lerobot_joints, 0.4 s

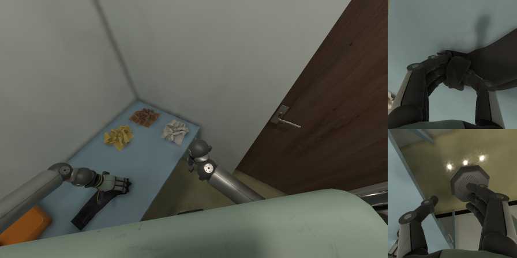R joints 1 12 -44 112 32 -107 151, 370 -66 944, 0 0 -100, -73 -68 0, 57, tips 0 -38 145, 23 36 147, 0 36 147, -23 36 147. L joints 13 59 -44 86 -58 -12 2, 376 363 831, 0 -29 -96, 2 96 -29, 20, tips 0 20 145, 23 -17 146, 0 -18 146, -23 -18 146. Torso joints 940. Base. Head -9 54. Camera 125 -9 1656, 57 -9 -81, -15 -99 0
{"right_j1.pos": 1.3, "right_j2.pos": 11.8, "right_j3.pos": -44.0, "right_j4.pos": 112.5, "right_j5.pos": 31.7, "right_j6.pos": -107.5, "right_j7.pos": 150.8, "right_grip.pos": 45, "right_thumb_x.pos": 0.0, "right_thumb_y.pos": -38.2, "right_thumb_z.pos": 144.9, "right_index_x.pos": 23.0, "right_index_y.pos": 35.5, "right_index_z.pos": 146.7, "right_middle_x.pos": 0.0, "right_middle_y.pos": 36.1, "right_middle_z.pos": 146.6, "right_ring_x.pos": -23.0, "right_ring_y.pos": 36.0, "right_ring_z.pos": 146.7, "left_j1.pos": 13.1, "left_j2.pos": 58.7, "left_j3.pos": -44.0, "left_j4.pos": 85.7, "left_j5.pos": -58.1, "left_j6.pos": -11.7, "left_j7.pos": 2.1, "left_grip.pos": 16, "left_thumb_x.pos": 0.0, "left_thumb_y.pos": 19.8, "left_thumb_z.pos": 145.0, "left_index_x.pos": 23.0, "left_index_y.pos": -17.3, "left_index_z.pos": 146.4, "left_middle_x.pos": 0.0, "left_middle_y.pos": -17.8, "left_middle_z.pos": 146.2, "left_ring_x.pos": -23.0, "left_ring_y.pos": -17.8, "left_ring_z.pos": 146.3, "t1.pos": 939.7, "forward.pos": 0.0, "left.pos": 0.0, "turn_left.pos": 0.0, "pan.pos": -8.7, "tilt.pos": 54.3}

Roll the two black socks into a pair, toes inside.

{"right_j1.pos": 1.3, "right_j2.pos": 11.8, "right_j3.pos": -44.0, "right_j4.pos": 112.5, "right_j5.pos": 31.7, "right_j6.pos": -107.5, "right_j7.pos": 150.8, "right_grip.pos": 45, "right_thumb_x.pos": 0.0, "right_thumb_y.pos": -37.9, "right_thumb_z.pos": 144.9, "right_index_x.pos": 23.0, "right_index_y.pos": 36.3, "right_index_z.pos": 146.8, "right_middle_x.pos": 0.0, "right_middle_y.pos": 36.4, "right_middle_z.pos": 146.7, "right_ring_x.pos": -23.0, "right_ring_y.pos": 36.4, "right_ring_z.pos": 146.8, "left_j1.pos": 14.4, "left_j2.pos": 59.1, "left_j3.pos": -45.2, "left_j4.pos": 91.5, "left_j5.pos": -60.5, "left_j6.pos": -21.9, "left_j7.pos": 8.1, "left_grip.pos": 28, "left_thumb_x.pos": 0.0, "left_thumb_y.pos": 29.2, "left_thumb_z.pos": 145.1, "left_index_x.pos": 23.0, "left_index_y.pos": -27.3, "left_index_z.pos": 146.8, "left_middle_x.pos": 0.0, "left_middle_y.pos": -27.0, "left_middle_z.pos": 146.6, "left_ring_x.pos": -23.0, "left_ring_y.pos": -26.8, "left_ring_z.pos": 146.7, "t1.pos": 939.7, "forward.pos": 0.0, "left.pos": 0.0, "turn_left.pos": 0.0, "pan.pos": -8.7, "tilt.pos": 54.3}
